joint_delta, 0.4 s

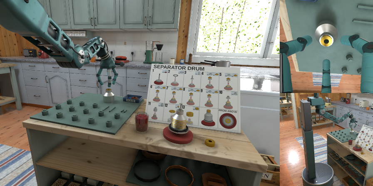R joints -15 52 58 -22 -76 -148, 677 112 130, 0 0 -100, -95 31 0, 65, tips 0 -41 153, 35 20 152, -35 20 152. Torso joints 628. Base. Camera -102 -421 340, 89 37 -28, 39 -92 3

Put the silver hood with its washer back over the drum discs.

R501487466496544517486t500510499i491495499m509495499
